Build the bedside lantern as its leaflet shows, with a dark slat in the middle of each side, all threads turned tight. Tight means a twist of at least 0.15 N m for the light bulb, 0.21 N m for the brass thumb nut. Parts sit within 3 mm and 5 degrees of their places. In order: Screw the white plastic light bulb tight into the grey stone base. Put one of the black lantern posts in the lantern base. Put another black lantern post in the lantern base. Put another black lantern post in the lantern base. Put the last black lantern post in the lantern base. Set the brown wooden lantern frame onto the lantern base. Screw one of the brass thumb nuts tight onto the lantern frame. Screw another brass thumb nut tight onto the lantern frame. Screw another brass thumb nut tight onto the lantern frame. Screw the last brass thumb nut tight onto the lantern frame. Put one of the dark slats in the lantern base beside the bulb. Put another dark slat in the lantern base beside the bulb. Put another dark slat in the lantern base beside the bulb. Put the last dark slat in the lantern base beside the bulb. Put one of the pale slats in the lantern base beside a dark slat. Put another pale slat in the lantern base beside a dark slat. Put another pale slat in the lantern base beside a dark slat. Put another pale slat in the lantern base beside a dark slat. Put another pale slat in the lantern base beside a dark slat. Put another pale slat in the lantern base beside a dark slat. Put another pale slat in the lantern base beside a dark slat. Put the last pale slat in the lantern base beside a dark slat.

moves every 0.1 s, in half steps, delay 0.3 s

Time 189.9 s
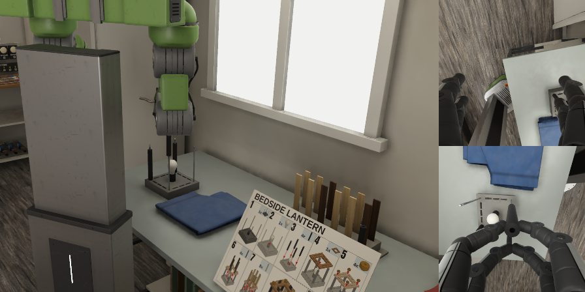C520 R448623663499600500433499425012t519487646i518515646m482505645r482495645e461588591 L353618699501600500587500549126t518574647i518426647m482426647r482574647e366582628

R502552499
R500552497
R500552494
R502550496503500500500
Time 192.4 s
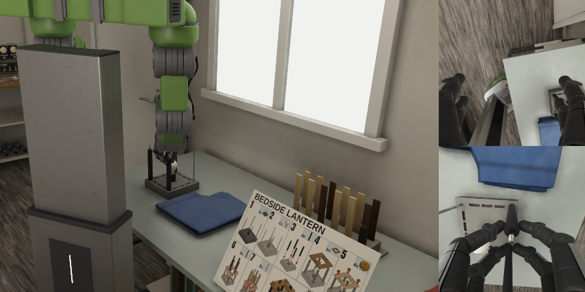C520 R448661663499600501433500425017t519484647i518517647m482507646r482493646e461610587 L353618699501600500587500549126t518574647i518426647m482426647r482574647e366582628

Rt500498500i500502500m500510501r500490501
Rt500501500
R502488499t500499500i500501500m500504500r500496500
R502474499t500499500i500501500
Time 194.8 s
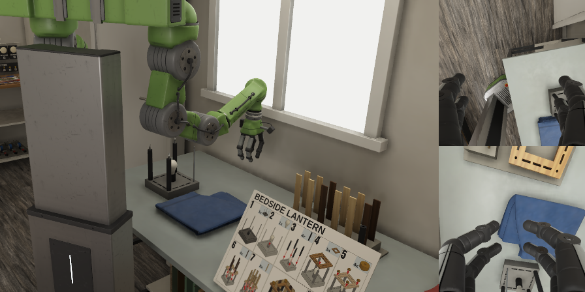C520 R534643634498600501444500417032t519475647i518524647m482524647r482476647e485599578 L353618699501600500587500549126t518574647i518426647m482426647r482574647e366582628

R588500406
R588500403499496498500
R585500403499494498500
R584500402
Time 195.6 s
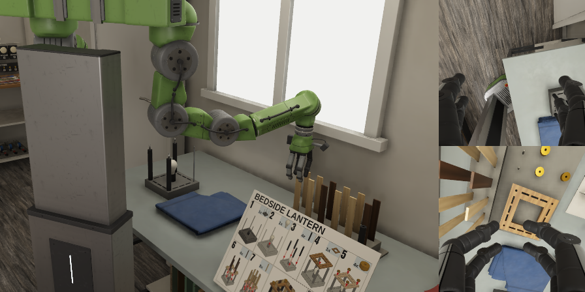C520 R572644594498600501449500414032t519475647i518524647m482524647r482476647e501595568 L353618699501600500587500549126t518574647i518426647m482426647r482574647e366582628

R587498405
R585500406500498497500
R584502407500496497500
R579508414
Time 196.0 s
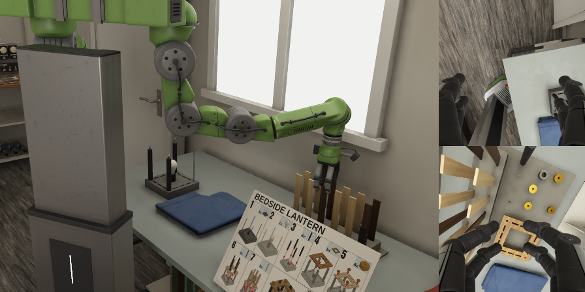C520 R591644573499600500452500412032t519475647i518524647m482524647r482476647e514590563 L353618699501600500587500549126t518574647i518426647m482426647r482574647e366582628

R557528438
R531550466499498496500
R511556488
R501544502
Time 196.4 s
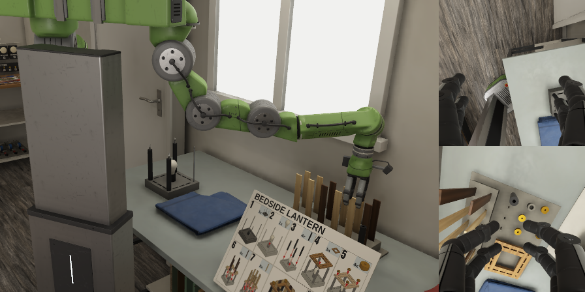C520 R609646553499600501453500411032t519475647i518524647m482524647r482476647e531582555 L354617699500600500587500549126t518574647i518426647m482426647r482574647e366582628

R498524504
hold
R497500500500500500500
R497498500
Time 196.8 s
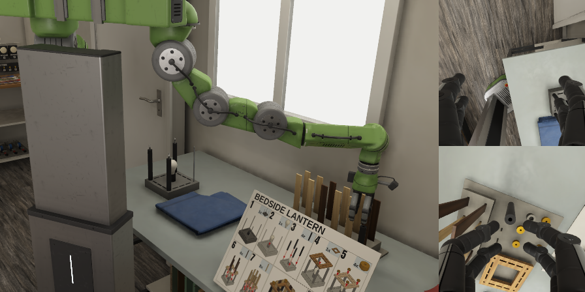C520 R612657551500600500454500411032t519475647i518524647m482524647r482476647e535583553 L354618699500600500587500549126t518574647i518426647m482426647r482574647e366582628

hold
hold
hold
R496498501
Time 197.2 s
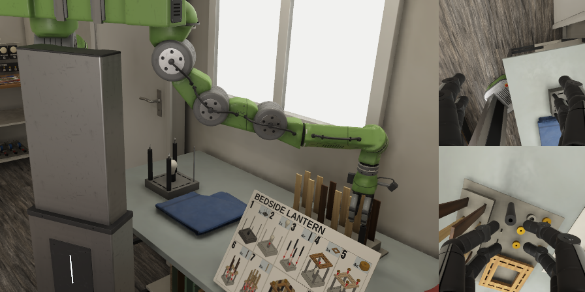C520 R612657551500600500454500411032t519475647i518524647m482524647r482476647e535583553 L354617699500600500587500549126t518574647i518426647m482426647r482574647e366582628

R494498502
hold
hold
R497500500t500501500m500499500r500501500
R497518500t500503499i500496499m500496499r500504499
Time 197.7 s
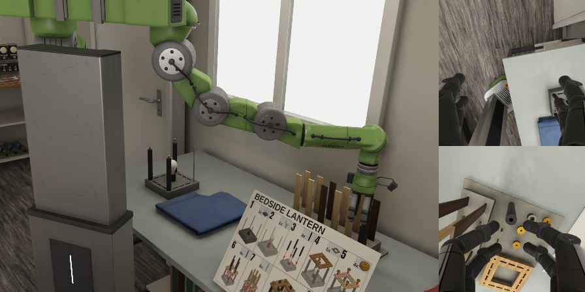C520 R611657551500600500454500411032t519475647i518524647m482524647r482476647e535583553 L354617699500600500587500549126t518574647i518426647m482426647r482574647e366582628

R497536500t500507498i500491497m500491497r500509497
R496542498t500502500i500498500m500498500r500502500
R497536500t500505499i500494499m500494499r500506499
R497522500t500502501i500499502m500499502r500501502
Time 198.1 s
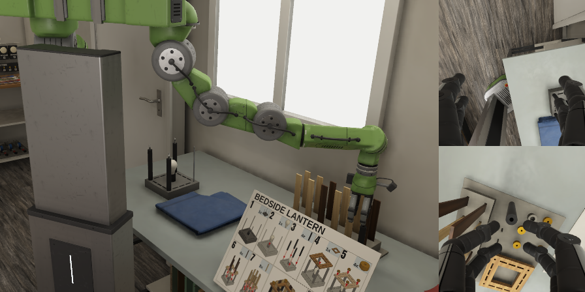C520 R611659551500600500454500411031t519477647i518523646m482524646r482477647e535584553 L354617699500600500587500549126t518574647i518426647m482426647r482574647e366582628

Rt500503501i500498501m500497501r500503501
Rt500503501i500498501m500497501r500503501
Rt500504500i500496500m500495500r500505500
Rt500505500i500495500m500495500r500505500
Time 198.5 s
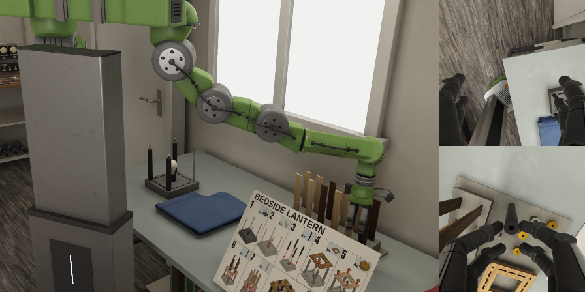C520 R611667552499600500454500411019t519482646i518517646m482518646r482483646e536585553 L354617699500600500587500549126t518574647i518426647m482426647r482574647e366582628

Rt500500499i500500499m500495500r500505500
Rt500500499i500500499m500495500r500505500
Rm500495500r500505500
Rm500495500r500505500
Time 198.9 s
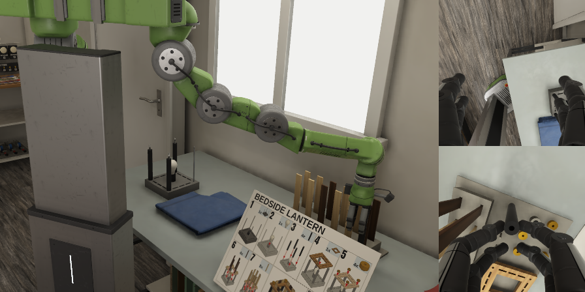C520 R611667552500600500454500411016t519484647i518516647m482514647r482487647e536585553 L354617699500600500587500549126t518574647i518426647m482426647r482574647e366582628

Rt500499500m500495500r500504500
Rt500507497i500490496m500491495r500510495
Rt500517493i500476490m500478487r500522487
Rt500525488i500465481m500467477r500533477
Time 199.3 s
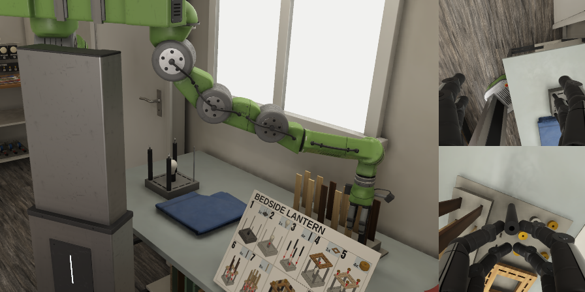C520 R611667552500600500454500411017t519484646i518517646m482508647r482493647e536585553 L354617699500600500587500549126t518574647i518426647m482426647r482574647e366582628

R496494498t500525488i500466481r500533477
R497474497
R499448498r500532478
R499416498
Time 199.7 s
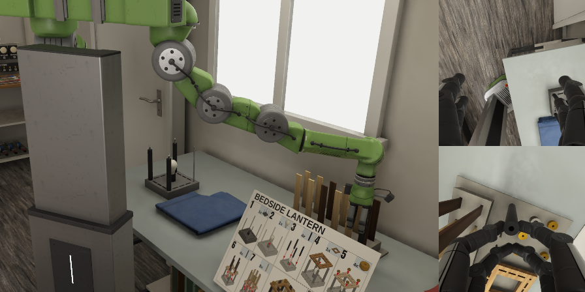C520 R611667552500600500454500411013t519486646i518514645m482505645r482495645e536585553 L354617699500600500587500549126t518574647i518426647m482426647r482574647e366582628

R494392500
R496376498
R497372500
R494372502
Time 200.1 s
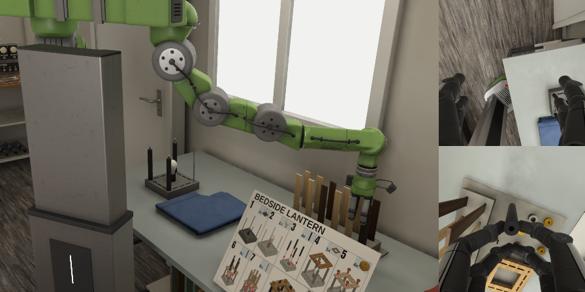C520 R611657551500600500454500411012t519486646i518514645m482505645r482496645e534584553 L354617699500600500587500549126t518574647i518426647m482426647r482574647e366582628

R488378510
R461412541
R435452574
R416482593
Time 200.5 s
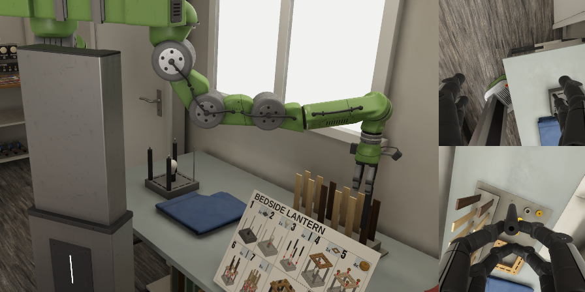C520 R611630552501600500454500411012t519486646i518514645m482505645r482496645e533574553 L354617699500600500587500549126t518574647i518426647m482426647r482574647e366582628

R412492597
R412496597
R416498596e436504533 Le500502500
R419500596
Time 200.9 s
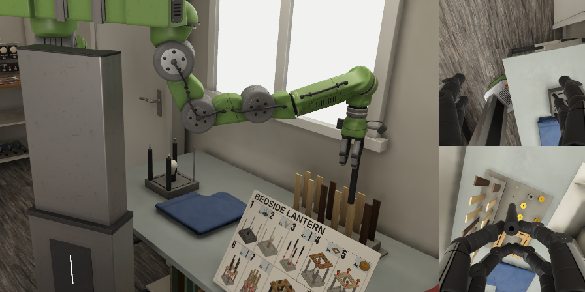C520 R597617568501600500454500411012t519486646i518514645m482505645r482496645e520574562 L354617699500600500587500549126t518574647i518426647m482426647r482574647e366582628

R419500599
R420500600
R423498603
R425498603
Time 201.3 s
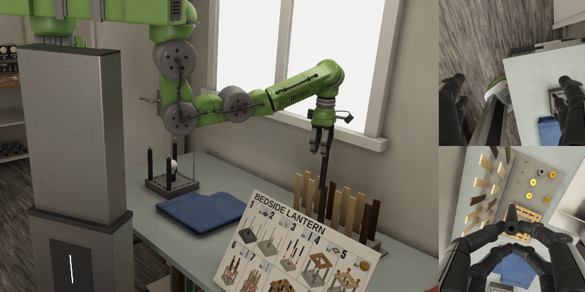C520 R579617590501600500454500411012t519486646i518514645m482505645r482496645e507576569 L353617699500600500587500549126t518574647i518426647m482426647r482574647e366582628

R427498605
R425498603
R423498598
R418498594
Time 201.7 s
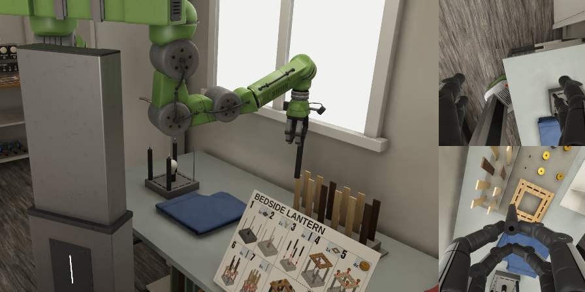C520 R565616609501600500454500411012t519486646i518514645m482505645r482496645e500577574 L353618699500600500587500549126t518574647i518426647m482426647r482574647e366582628

R412498588
R406496584
R400496577
R398496572
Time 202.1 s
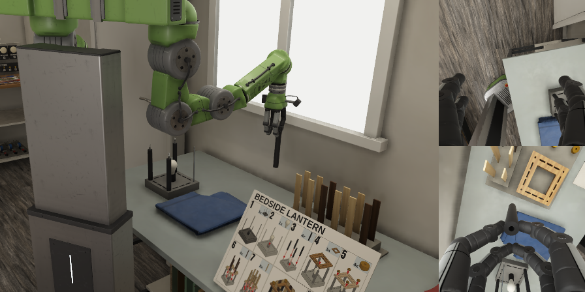C520 R548616632500600499454500411012t519486646i518514645m482505645r482496645e495578582 L353618699500600500587500549126t518574647i518426647m482426647r482574647e366582628

R397496570501498502500
R395496569
R394498567
R394496567
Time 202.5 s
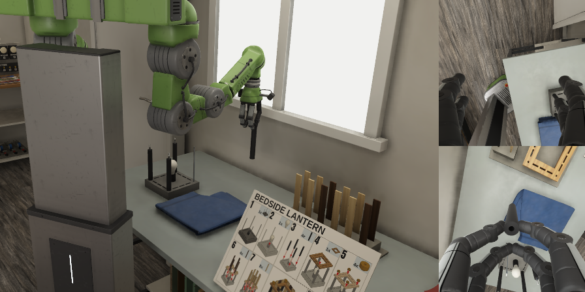C520 R527616650500600499454500411012t519486646i518514645m482505645r482496645e488579588 L353618699500600500587500549126t518574647i518426647m482426647r482574647e366582628

R394496564
R393496563
R393496563
R400496559
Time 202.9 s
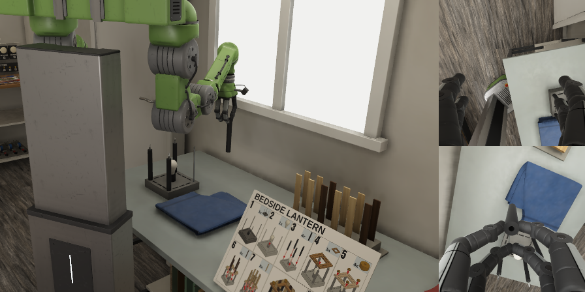C520 R501615667500600499455500411012t519486646i518514645m482505645r482496645e479580599 L353618699500600500587500549126t518574647i518426647m482426647r482574647e366582628

R412498551
R438504535
R464508520
R487506506
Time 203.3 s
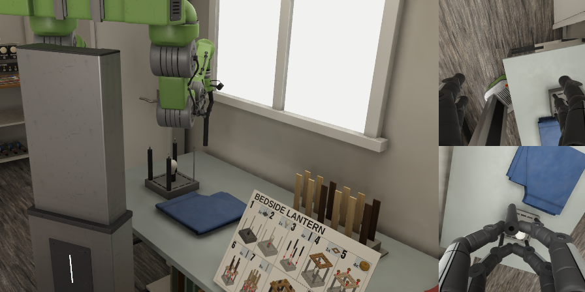C520 R478615681500600499455499411012t519486646i518514645m482505645r482496645e471579610 L353618699500600500587500549126t518574647i518426647m482426647r482574647e366582628

R499500498
hold
hold
hold
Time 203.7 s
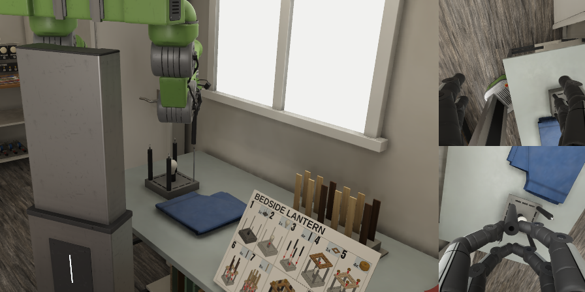C520 R471616686500600500455500411012t519486646i518514645m482505645r482496645e469580613 L353618699501600500587500549126t518574647i518426647m482426647r482574647e366582628

hold
R503500495
R505500493
hold
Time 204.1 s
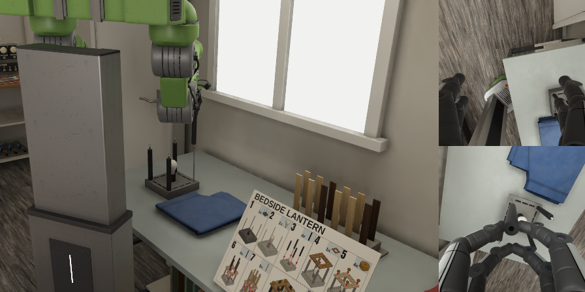C520 R471616685500600500455500411012t519486646i518514645m482505645r482496645e469580613 L353618699501600500587500549126t518574647i518426647m482426647r482574647e366582628

R505498496
hold
hold
R500500497
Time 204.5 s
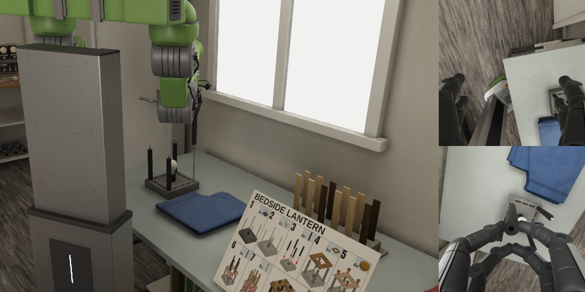C520 R471617685500600500455500411012t519486646i518514645m482505645r482496645e469581612 L353618699501600500587500549126t518574647i518426647m482426647r482574647e366582628

R500504497502500499500
R500506497
R500510494502500499500
R500508494e500504497
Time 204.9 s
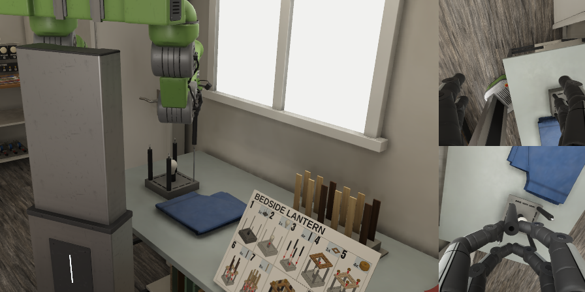C520 R472617685500600500455500411012t519486646i518514645m482505645r482496645e469581612 L353618699501600500587500549126t518574647i518426647m482426647r482574647e366582628

R502510496e502498499
R500508497e500498500
R500510497
R500508497
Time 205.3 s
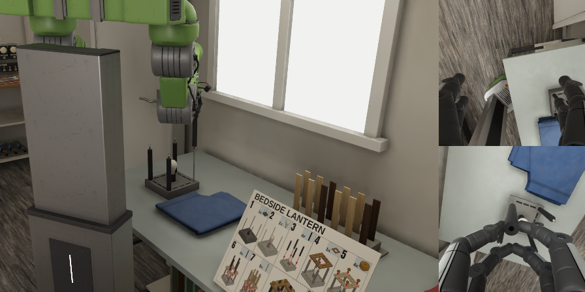C520 R471619685501600501455501411012t519486646i518514645m482505645r482496645e468583612 L353618699501600500587500549126t518574647i518426647m482426647r482574647e366582628

hold
hold
hold
R502518496
